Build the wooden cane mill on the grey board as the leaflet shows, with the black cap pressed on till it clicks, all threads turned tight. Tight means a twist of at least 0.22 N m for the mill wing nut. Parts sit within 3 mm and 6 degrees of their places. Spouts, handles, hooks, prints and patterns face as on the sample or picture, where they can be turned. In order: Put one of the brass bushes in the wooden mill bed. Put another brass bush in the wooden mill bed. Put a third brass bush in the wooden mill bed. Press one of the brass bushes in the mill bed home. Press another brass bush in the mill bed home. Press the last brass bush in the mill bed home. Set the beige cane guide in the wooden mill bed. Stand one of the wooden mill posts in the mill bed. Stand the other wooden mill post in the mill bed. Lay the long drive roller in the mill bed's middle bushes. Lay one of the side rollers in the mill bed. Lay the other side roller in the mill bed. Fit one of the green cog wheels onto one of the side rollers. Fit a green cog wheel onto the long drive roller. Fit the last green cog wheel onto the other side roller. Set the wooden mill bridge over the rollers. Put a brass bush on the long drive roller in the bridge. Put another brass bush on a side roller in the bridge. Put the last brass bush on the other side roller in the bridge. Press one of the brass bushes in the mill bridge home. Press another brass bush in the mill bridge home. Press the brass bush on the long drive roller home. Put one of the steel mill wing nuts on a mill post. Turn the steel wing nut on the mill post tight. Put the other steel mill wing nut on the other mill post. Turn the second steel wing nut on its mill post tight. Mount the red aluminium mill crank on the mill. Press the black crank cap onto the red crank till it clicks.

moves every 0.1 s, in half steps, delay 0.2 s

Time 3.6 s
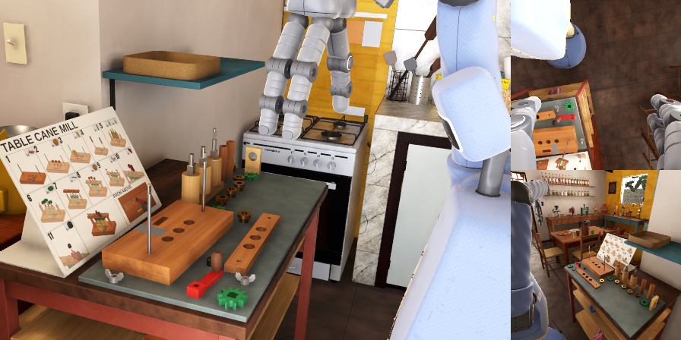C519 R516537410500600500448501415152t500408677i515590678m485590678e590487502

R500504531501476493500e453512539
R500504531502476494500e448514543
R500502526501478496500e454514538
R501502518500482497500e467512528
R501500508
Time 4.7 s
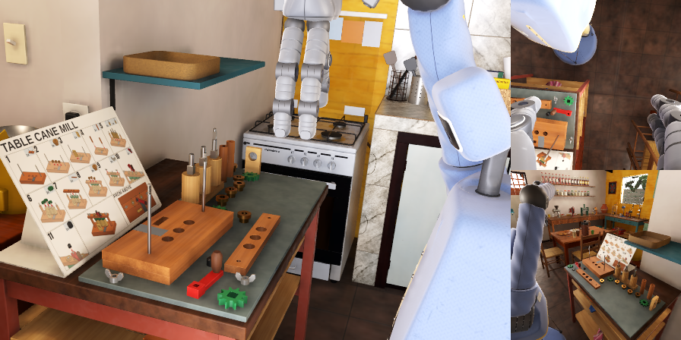C519 R515538419506600501471503404152t500408677i515590678m485590678e578491513

hold
R504498498500500500500
hold
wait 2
R501492498e496494502
R501480498e496482502
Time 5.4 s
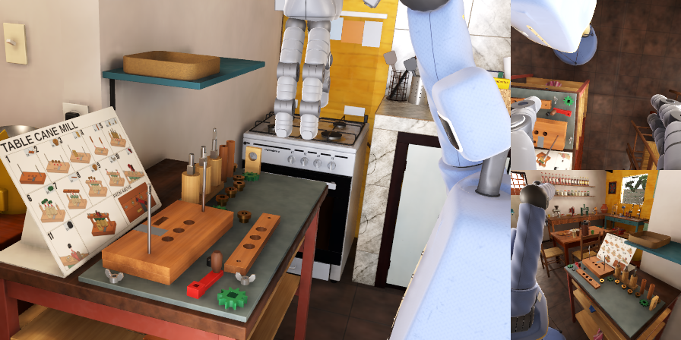C519 R516538419506600501472503404152t500408677i515590678m485590678e578491513

R503468500e499470502
R503458500e497464503
R503448500e492462507
R501448498e492460507
R501452498e497460503
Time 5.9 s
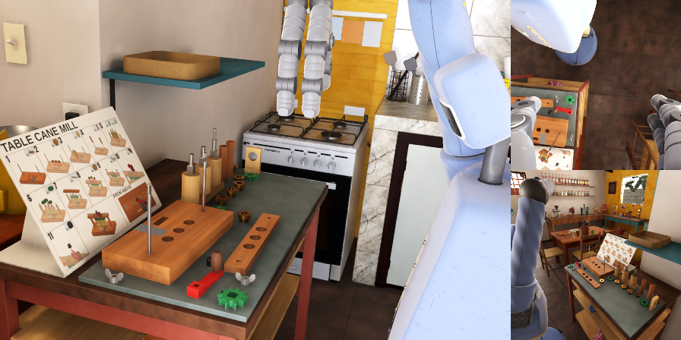C519 R516530419506600501472503404152t500408677i515590678m485590678e577485513

R504458498e500460500
R504460498e500460500
R503460500e499460502
R501458498e497460500
R501456498e497460500
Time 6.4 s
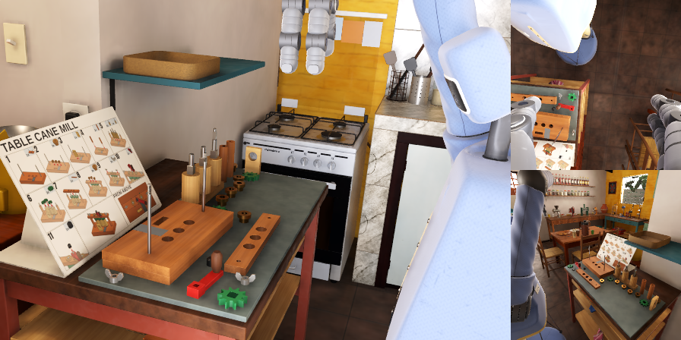C519 R516518419506600501472503404152t500408677i515590678m485590678e577474514

R503458500e499458502
R503458500e499458502
R504458498e500458500
R503460497e500460500
R501466498e503460497
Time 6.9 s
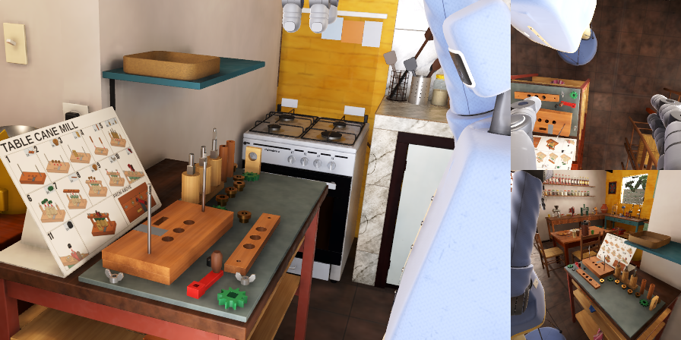C519 R515506419506600501472503404152t500408677i515590678m485590678e577462514

R503476500e504464495
R503488500e503480497
hold
hold
hold
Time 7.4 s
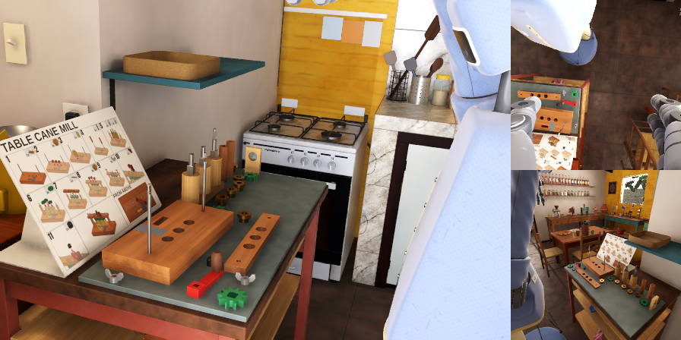C519 R516500419506600501472503404152t500408677i515590678m485590678e578453513

hold
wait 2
R504498501498504499500
R505498504498506496500
R505498504497510495500
R505500507495514493500e501498518
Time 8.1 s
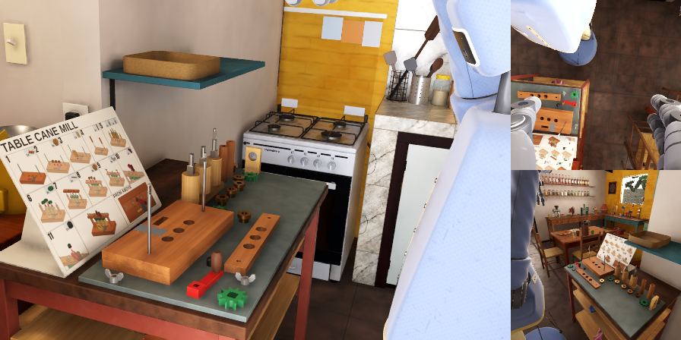C519 R516500419506600501471502404152t500408677i515590678m485590678e578453513

R507500508496516492500e504496524
R508500509496518489500e502498530
R504500511494522488500e500500536
R502500514492526488500e499500540
R502504514492528488500e499500543
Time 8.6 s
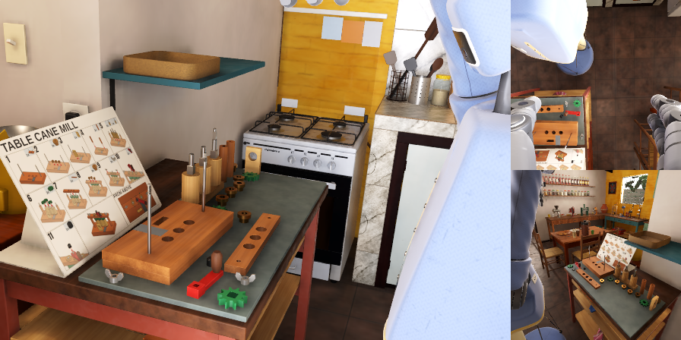C519 R517501421514599496459502409152t500408677i515590678m485590678e577453519

R497504516491532485500e501498547
R495504516493536484500e501500552
R491506518493538484500e503502557
R487510523491540485500e503504559
R481512526491542485500e504504562
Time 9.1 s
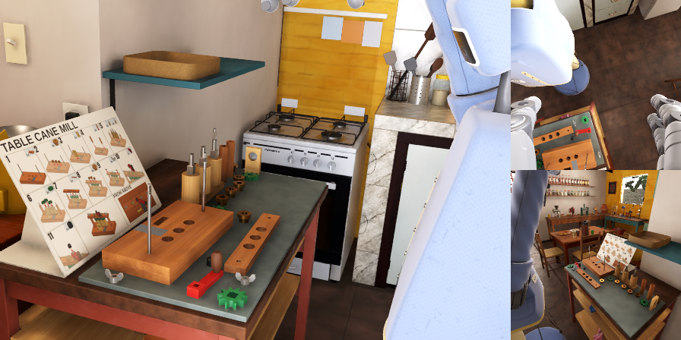C519 R516502425524596484434504425152t500408677i515590678m485590678e577452532

R477516528493544484500e504504565
R471522533493546484500e504506568
R467526538494548485500e509508569
R464532545494550485500e509512572
R460538553496552486500e512514571
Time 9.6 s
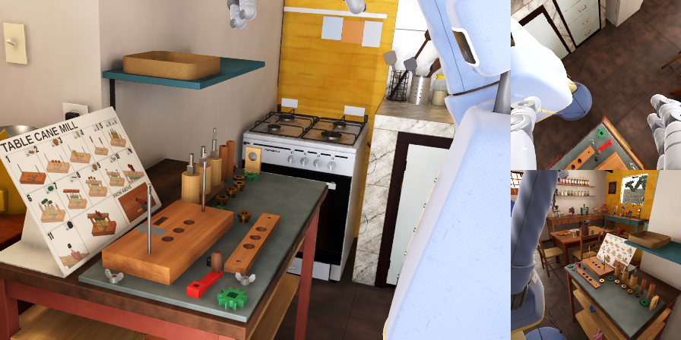C519 R510507433529589466411513456152t500408677i515590678m485590678e578454549

R458546559498552486500e512516571
R457552566501552486500e512516571
R458558574503552487500e515518571
R460566581506552489500e515520571
R465570588509552489500e514522568
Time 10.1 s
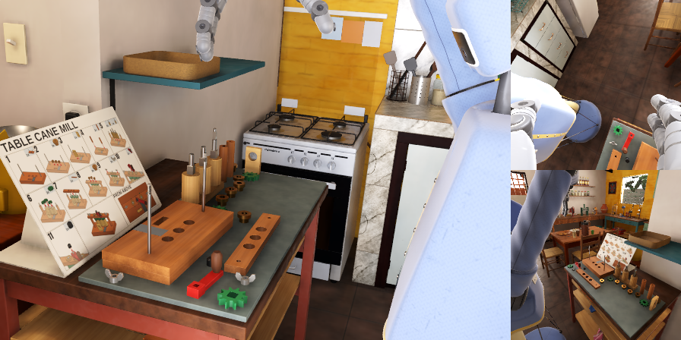C519 R498518448522584451404527503152t500408677i515590678m485590678e579459569

R470576594510552490500e517522565
R475580601513550490500e518524563
R484580603515546491500e518524558
R490584608516544490500e519524556
R498584611518544491500e517526555
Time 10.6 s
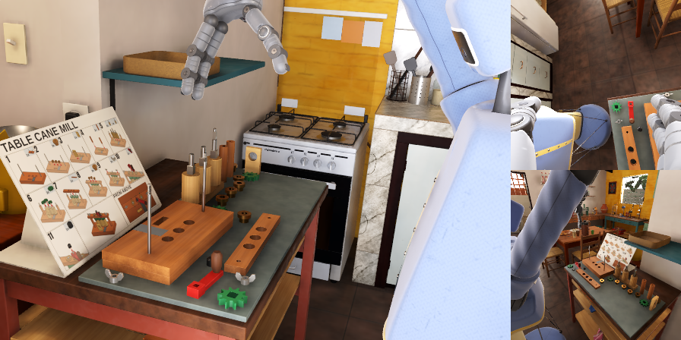C519 R488539474507586449420535549152t500408677i515590678m485590678e582466589

R506582613520542491500e517526552
R515578612522538492500e516526547
R520574609522534492500e517524542
R527570604522532492500e515524538
R532566598522528492500e512524536
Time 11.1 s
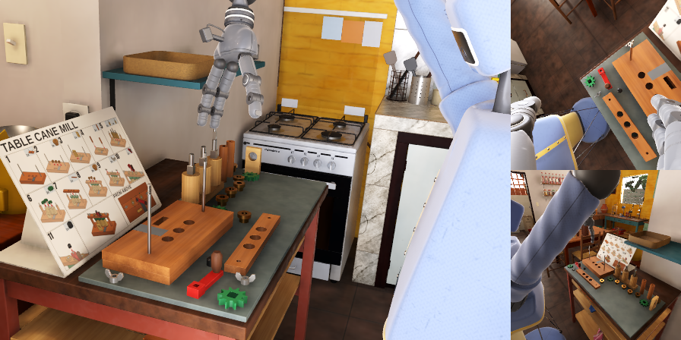C519 R488563506496592462450531581152t500408677i515590678m485590678e587475606

R536560596522526492500e512522533
R536552589522524492500e511520527
R537546581521520494500e510520526
R536540570519518492500e510518523
R535532562518516494500e508516519
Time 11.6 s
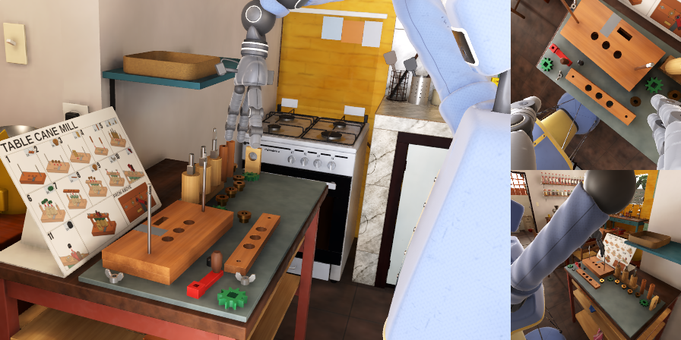C519 R496581535495598481477518596152t500408677i515590678m485590678e592482617

R531528554515512494500e506514518
R529522547514510496500e506512515
R524518537511508496500e504510511
R518510525508506496500e501510508
R513506516507504498500e499506504
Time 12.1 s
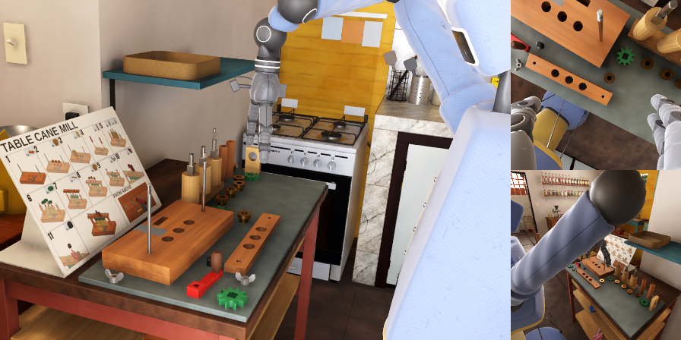C519 R506591554498600495492505600152t500408677i515590678m485590678e595487624

R508504509504502498500e499504504
Re499502502
hold
hold
hold
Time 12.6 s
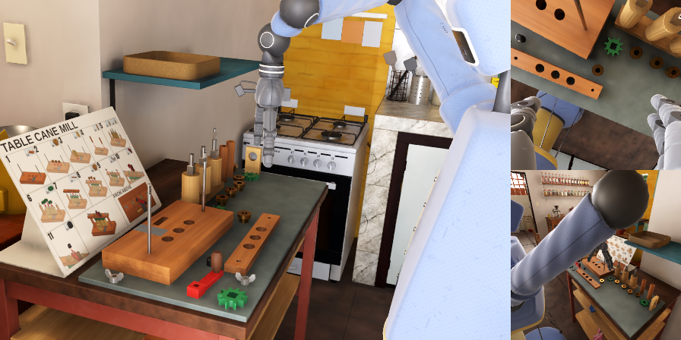C519 R509593559500600499495501600152t500408677i515590678m485590678e596488625

hold
hold
R501496496
R499496494
hold
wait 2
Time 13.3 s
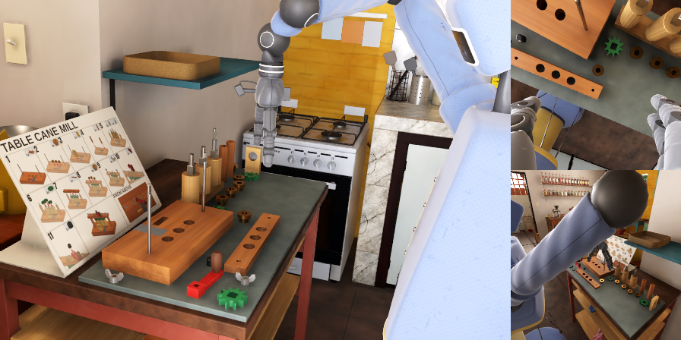C519 R509593559500600499495501600152t500408677i515590678m485590678e595488625

R497508497t500507500i500493500m500493500e497500497
R493520497t500512500i500488500m500488500e493496492
R490530497t500511500i500489500m500489500e492492488
R488534496502500501500t500509499i500490499m500490499
R487538497t500507500i500489500m500489500
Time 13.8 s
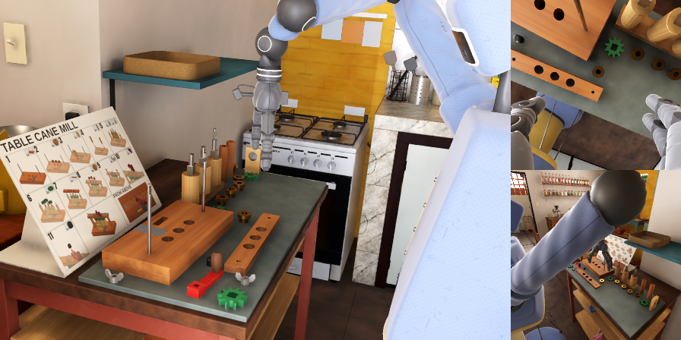C519 R507596559500600499495501600140t500418677i515580679m485580679e595487624

R486544499t500506500i500489500m500489500
R483548499t500506500i500488500m500488500
R484548497t500507500i500489500m500489500
R483548496t500507500i500489500m500489500
R484546495502500501500t500508500i500488500m500488500e464536512
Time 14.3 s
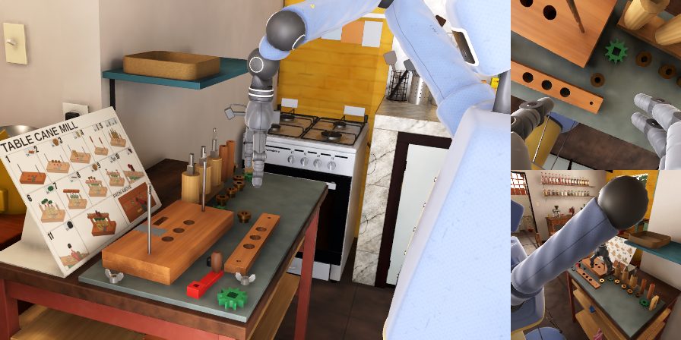C519 R503609559500600500495500600112t500429677i515564678m485564678e587491624

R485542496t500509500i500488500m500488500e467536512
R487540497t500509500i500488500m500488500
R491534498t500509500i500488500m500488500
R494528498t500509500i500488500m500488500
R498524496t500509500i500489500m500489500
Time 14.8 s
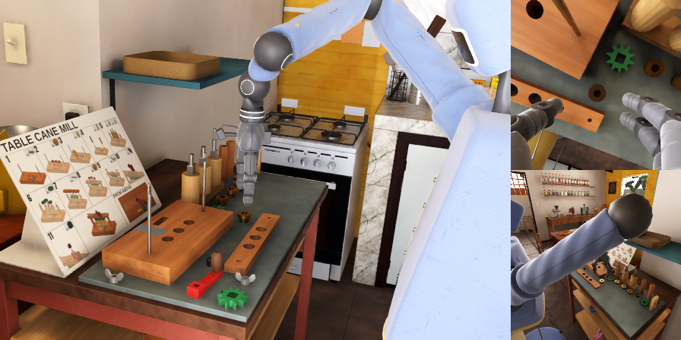C519 R499622559500600500495500600082t500442677i515546678m485546678e578499626

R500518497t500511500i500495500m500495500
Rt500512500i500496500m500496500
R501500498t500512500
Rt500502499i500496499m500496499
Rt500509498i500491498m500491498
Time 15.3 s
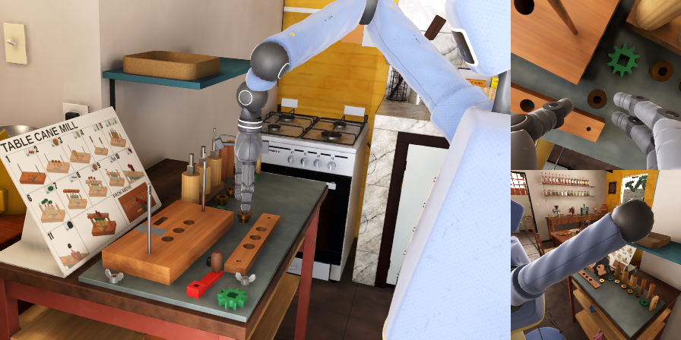C519 R498627559500600500495500600054t500458677i515534678m485534678e575502627

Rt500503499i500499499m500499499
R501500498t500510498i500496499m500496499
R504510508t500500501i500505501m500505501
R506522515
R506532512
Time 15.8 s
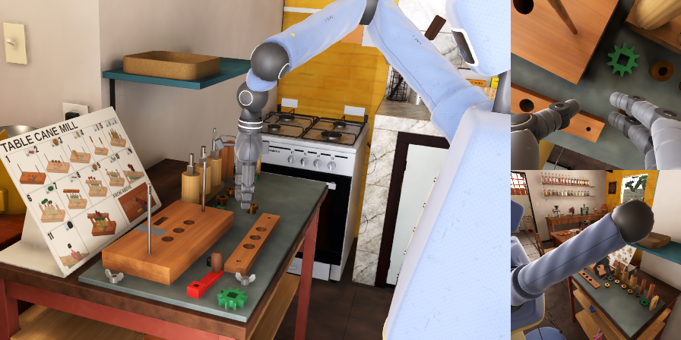C519 R498627559500600501495499600039t500468675i515529677m485529677e575503627

R504532508501500498500
R502528501e489514504
R500520497500500500500e492512504
R503512497e498510506
Rm500504501
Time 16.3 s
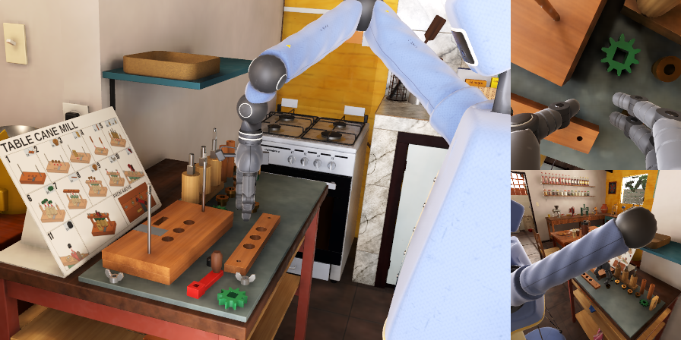C519 R499635562501600501495499600044t500465677i515533678m485531677e574507629

hold
R500500500m500505502
Rm500506502
R501496498
R501484498m500505501
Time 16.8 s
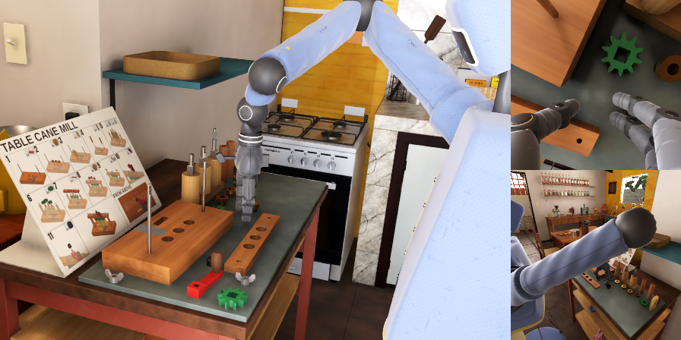C519 R499636562501600501495499600045t500465677i515533678m485532678e573507629

R500468497
R499460489m500500499
R497462482m500498499
R495470481m500497499
R495480483
